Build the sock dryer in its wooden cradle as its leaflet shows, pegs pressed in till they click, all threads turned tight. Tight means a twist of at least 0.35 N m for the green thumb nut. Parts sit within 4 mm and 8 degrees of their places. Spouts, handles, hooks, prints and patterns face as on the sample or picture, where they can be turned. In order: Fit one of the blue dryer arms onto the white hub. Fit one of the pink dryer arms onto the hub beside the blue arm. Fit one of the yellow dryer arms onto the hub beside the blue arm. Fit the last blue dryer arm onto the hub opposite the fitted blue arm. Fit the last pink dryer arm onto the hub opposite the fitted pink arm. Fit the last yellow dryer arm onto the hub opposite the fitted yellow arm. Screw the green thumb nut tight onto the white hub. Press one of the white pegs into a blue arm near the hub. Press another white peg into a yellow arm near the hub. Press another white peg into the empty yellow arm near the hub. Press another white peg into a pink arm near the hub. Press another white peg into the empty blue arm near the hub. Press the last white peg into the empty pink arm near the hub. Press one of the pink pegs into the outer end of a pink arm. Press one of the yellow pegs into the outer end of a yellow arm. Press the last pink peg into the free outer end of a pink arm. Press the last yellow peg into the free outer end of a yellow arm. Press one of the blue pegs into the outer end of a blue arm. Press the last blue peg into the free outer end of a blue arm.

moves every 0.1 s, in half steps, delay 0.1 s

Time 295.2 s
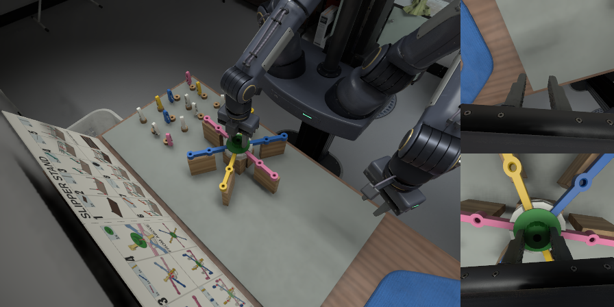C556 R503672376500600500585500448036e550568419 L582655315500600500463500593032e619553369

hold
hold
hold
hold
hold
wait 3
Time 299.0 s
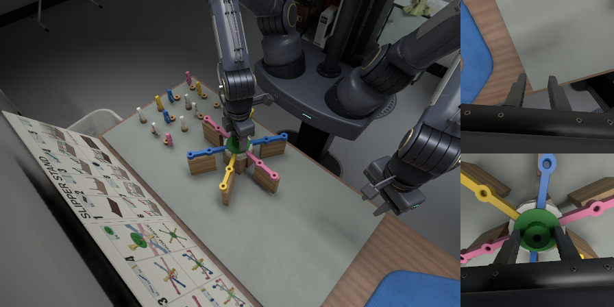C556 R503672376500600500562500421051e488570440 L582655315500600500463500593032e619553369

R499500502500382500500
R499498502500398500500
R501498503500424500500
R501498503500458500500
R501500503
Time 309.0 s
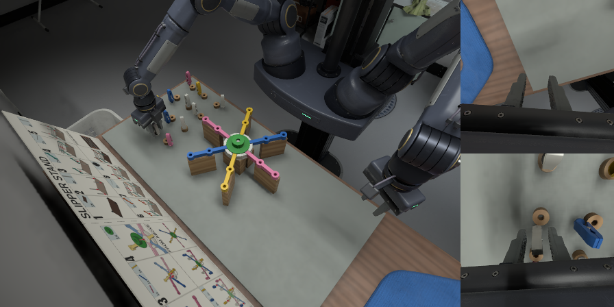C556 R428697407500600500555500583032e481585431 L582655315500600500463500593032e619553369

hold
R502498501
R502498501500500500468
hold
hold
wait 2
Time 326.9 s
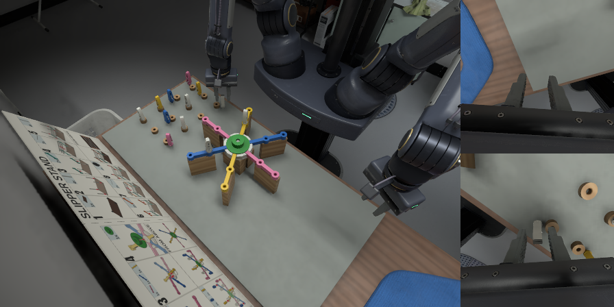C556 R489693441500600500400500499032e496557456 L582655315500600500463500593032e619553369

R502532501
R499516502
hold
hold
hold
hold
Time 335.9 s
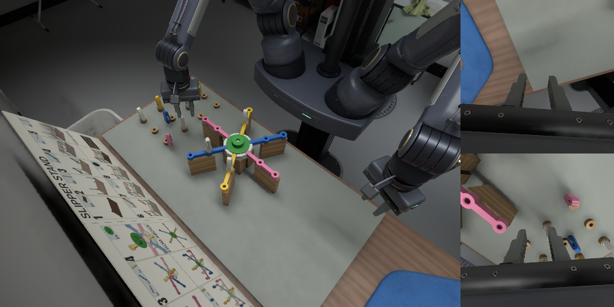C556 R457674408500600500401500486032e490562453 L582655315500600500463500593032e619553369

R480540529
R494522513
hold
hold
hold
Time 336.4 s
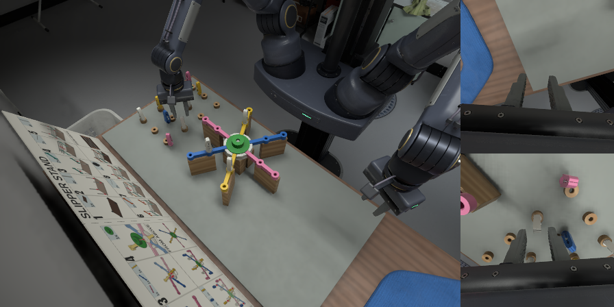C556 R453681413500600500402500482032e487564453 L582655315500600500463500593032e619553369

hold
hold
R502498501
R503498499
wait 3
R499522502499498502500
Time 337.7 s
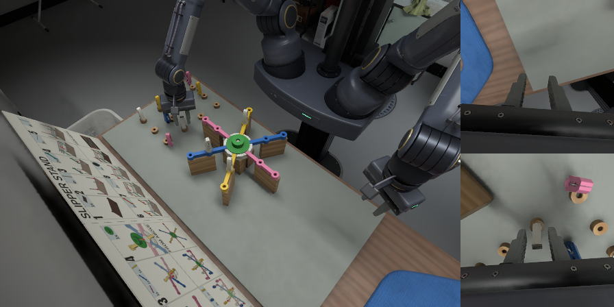C556 R453694413500600500402500481032e482571447 L582655315500600500463500593032e619553369

R501516503
hold
hold
R502498501500500500468
hold
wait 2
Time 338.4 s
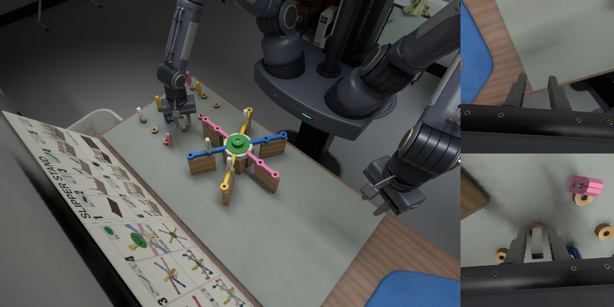C556 R453696413500600500402500481028e481572447 L582655315500600500463500593032e619553369

hold
hold
R501496503
R501480503
R502458501500498500500
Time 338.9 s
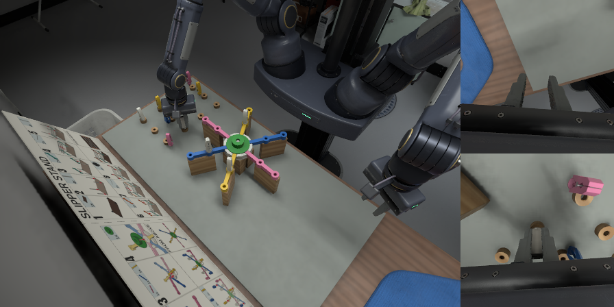C556 R453695413500600500402500481012e482571447 L582655315500600500463500593032e619553369

R506428496500496500500
R514406488500492500500
R533396477500488500500
R550396462500486500500
R568408446500482500500e553462506
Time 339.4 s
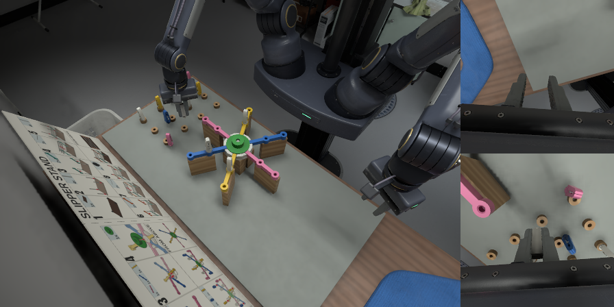C556 R459672408500600499404499473012e492560456 L582655315500600500463500593032e619553369

R580426435500480500500
R591446426501478498500
R594462423501476498500
R599476421500476500500
R599484421500476500500
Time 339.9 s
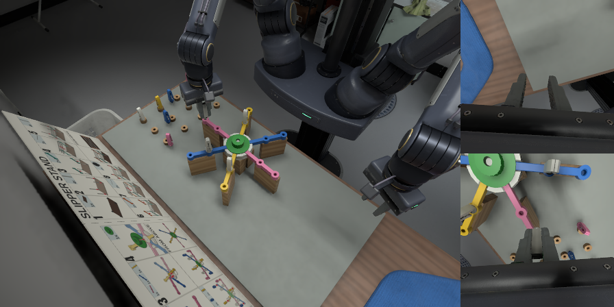C556 R482658389500600500411500455012e503555451 L582655315500600500463500593032e619553369

R602490417500476500500
R602496417500476500500
R599502421498476499500
R599508423498476499500
R587518431499478497500
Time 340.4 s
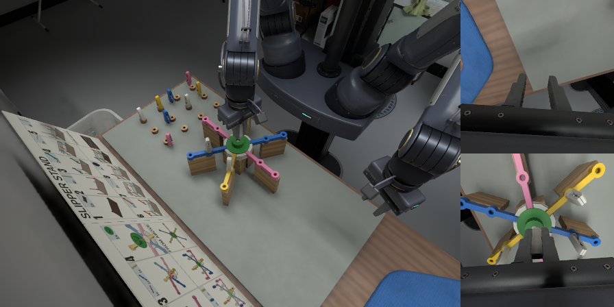C556 R509658368499600500423500436012e511559435 L582655315500600500463500593032e619553369

R573528444499482497500
R543536465498490499500
R519534485
R505522497500498500500
R501506503
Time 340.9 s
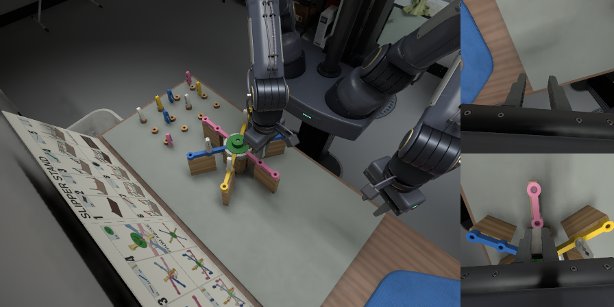C556 R519666359500600500429500430012e515565425 L582655315500600500463500593032e619553369

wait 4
R499498504
hold
R499500504
R499500504
hold
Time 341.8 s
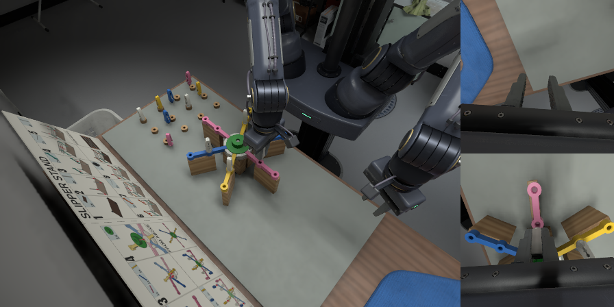C556 R519666359500600500429500429012e514565425 L582655315500600500463500593032e619553369

hold
R499510502
R502520501
R501524503
R499520502
R499518504
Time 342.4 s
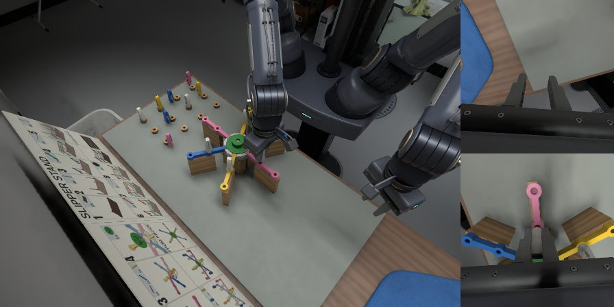C556 R519670359500600500429500429012e514567423 L582655315500600500463500593032e619553369

R499516502
R499518504
R499522504
R499526504
R499526504
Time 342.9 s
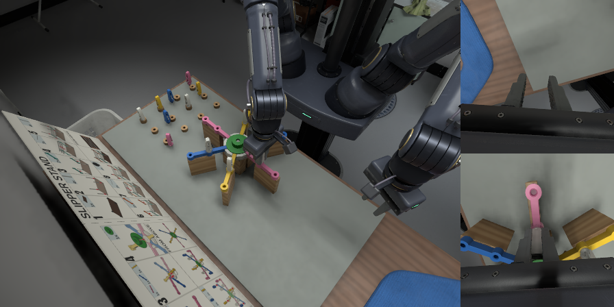C556 R519673359500600500429500429012e514568422 L582655315500600500463500593032e619553369

R499512504
R499500504500500500500e508498502
R499498504
hold
hold
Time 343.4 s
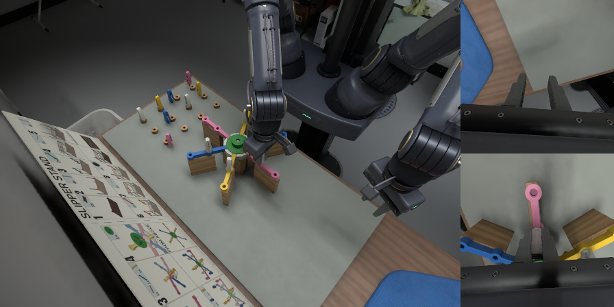C556 R519673359500600500429500430012e515568422 L582655315500600500463500593032e619553369

hold
R499498504500500500520
hold
hold
hold
R501498503
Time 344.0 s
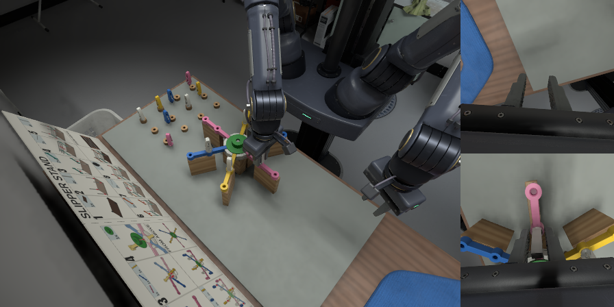C556 R519673359500600500429500429032e515567422 L582655315500600500463500593032e619553369

hold
R501494503
R499478502
R499456502
R499426504
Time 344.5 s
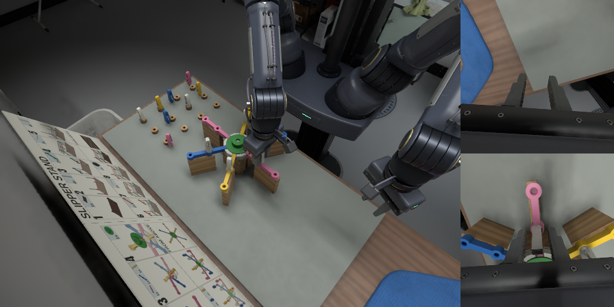C556 R519669359500600500429500430032e515566424 L582655315500600500463500593032e619553369

R493400508
R472390521
R447400535
R415434555
R399474566
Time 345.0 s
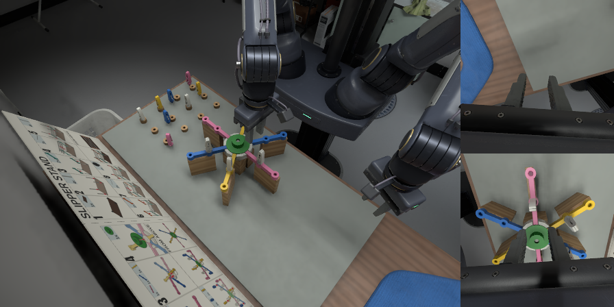C556 R509645365500600500429500429032e511557439 L582655315500600500463500593032e619553369

R389504571
R391520570500498500500
R391530570
R393532571
R394532569
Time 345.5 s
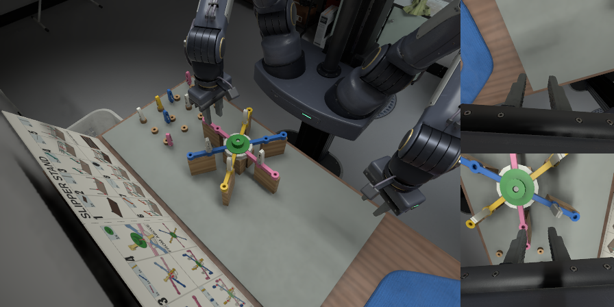C556 R480650383501600500430500429032e500557451 L582655315500600500463500593032e619553369

R389532569
R391532570
R391532570
R391534570
R394536569499498502500e460526508
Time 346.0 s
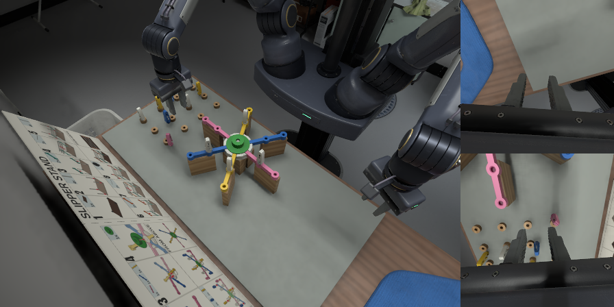C556 R451659401501600500430500429032e489561457 L582655315500600500463500593032e619553369

R394536567
R395538565
R394544569
R399548564
R409552559
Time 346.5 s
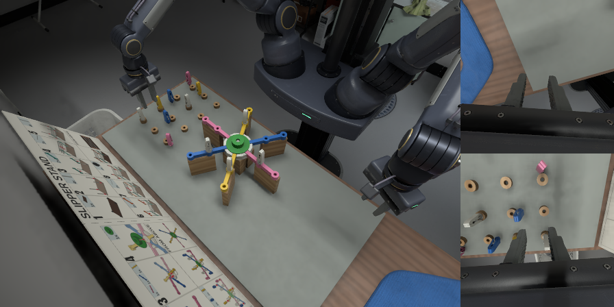C556 R423670417500600500430500428032e476572459 L582655315500600500463500593032e619553369

R428552546
R454548531
R476540515
R494520504
hold
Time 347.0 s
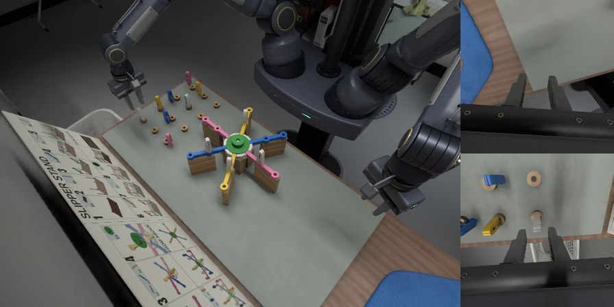C556 R411681424500600500430500428032e469582460 L581655315500600500463500593032e619553369

R502498501
hold
R503502499
R504520499
R504542499503500499500
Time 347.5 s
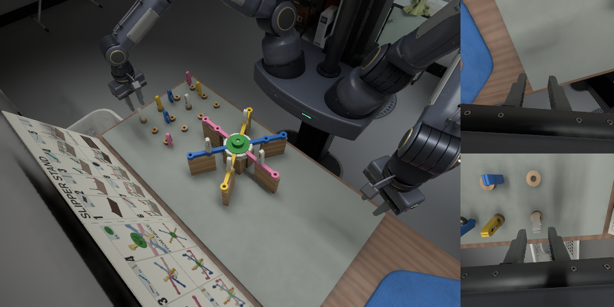C556 R412683424500600500430499428032e468582459 L582655315500600500463500593032e619553369

R503554499
R503556499
R502546501
R501532503
R501516503
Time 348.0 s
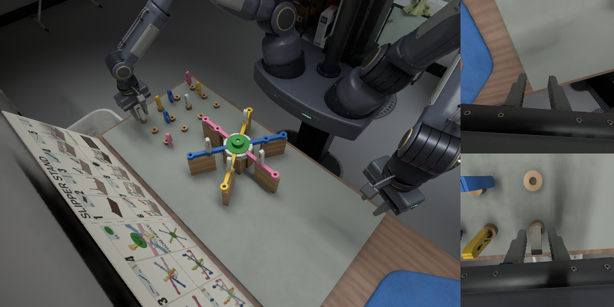C556 R412695424500600501430501428032e465589457 L582655315500600500463500593032e619553369

hold
R502498501
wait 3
R502498501
R503498499
hold
hold
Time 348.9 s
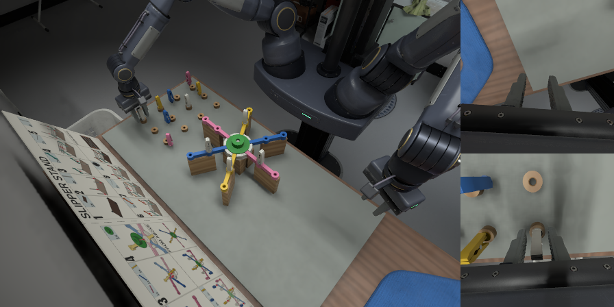C556 R412696424500600501430501428032e465590457 L582655315500600500463500593032e619553369

hold
R501498503500500500468
hold
hold
hold
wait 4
